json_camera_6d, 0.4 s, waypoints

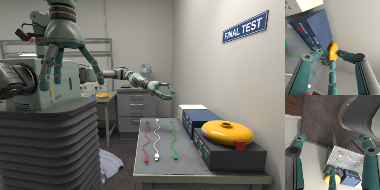R -196 -36 402, 1 98 18, 19 -18 97, 142, tips 0 -82 147, 71 41 147, -71 41 147. L 165 3 875, 86 41 -31, 45 -89 9, 26, tips 0 21 147, 18 -11 147, -18 -11 147. Base. Camera 386, -1 -98 -18
{"right": {"position": [-0.196, -0.036, 0.402], "rotation": [-0.982, -0.024, 0.185, 0.187, -0.182, 0.965], "gripper": 0.142, "thumb": [0.000, -0.082, 0.147], "index": [0.071, 0.041, 0.147], "middle": [-0.071, 0.041, 0.147]}, "left": {"position": [0.165, 0.003, 0.875], "rotation": [0.239, 0.217, 0.947, 0.452, -0.888, 0.089], "gripper": 0.026, "thumb": [0.000, 0.021, 0.147], "index": [0.018, -0.011, 0.147], "middle": [-0.018, -0.011, 0.147]}, "base": [0.000, 0.000, 0.000]}

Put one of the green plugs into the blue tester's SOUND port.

{"right": {"position": [-0.196, -0.037, 0.402], "rotation": [-0.982, -0.024, 0.186, 0.187, -0.182, 0.965], "gripper": 0.142, "thumb": [0.000, -0.082, 0.147], "index": [0.071, 0.041, 0.147], "middle": [-0.071, 0.041, 0.147]}, "left": {"position": [0.135, 0.027, 0.985], "rotation": [-0.135, -0.170, 0.976, 0.569, -0.820, -0.064], "gripper": 0.027, "thumb": [0.000, 0.022, 0.146], "index": [0.018, -0.010, 0.147], "middle": [-0.018, -0.011, 0.147]}, "base": [0.000, 0.000, 0.000]}
